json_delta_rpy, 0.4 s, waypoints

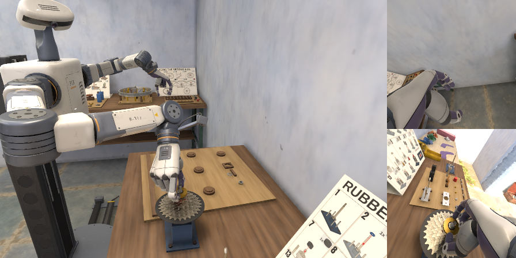R 525 -451 139, 22 -5 -97, -27 -96 -1, 21, tips 15 22 107, 17 71 107, 6 45 63, -10 43 55, -22 42 51. L 466 362 237, 1 -1 -100, -86 -50 -1, 55, tips 15 -12 124, 24 -82 125, 7 -82 125, -10 -40 66, -21 -39 59. Base. Camera 513 -963 526, 9 93 -36, 100 -9 0

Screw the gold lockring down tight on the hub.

{"right": {"position": {"x": 0.7, "y": -0.8, "z": -1.6}, "rotation": {"roll": -0.3, "pitch": 1.0, "yaw": -9.1}, "grip": 0.06, "thumb": {"thumb_x": 1.3, "thumb_y": 5.5, "thumb_z": -1.7}, "index": {"index_x": 1.0, "index_y": -6.3, "index_z": -2.3}, "middle": {"middle_x": 0.0, "middle_y": 0.2, "middle_z": 0.6}, "ring": {"ring_x": -0.1, "ring_y": 0.3, "ring_z": -0.2}, "little": {"little_x": 0.6, "little_y": -0.4, "little_z": 0.5}}, "left": {"position": {"x": 0.9, "y": -1.0, "z": -0.6}, "grip": 0.58, "thumb": {"thumb_x": 0.1, "thumb_y": -0.1, "thumb_z": -0.1}, "index": {"index_x": 0.0, "index_y": -0.2, "index_z": 0.0}, "middle": {"middle_x": 0.0, "middle_y": -0.2, "middle_z": 0.0}, "ring": {"ring_x": -0.1, "ring_y": -0.2, "ring_z": -0.4}, "little": {"little_x": -0.1, "little_y": -0.5, "little_z": -0.4}}, "base": {"forward": 0.0, "left": 0.5, "turn_left": 0.0}}
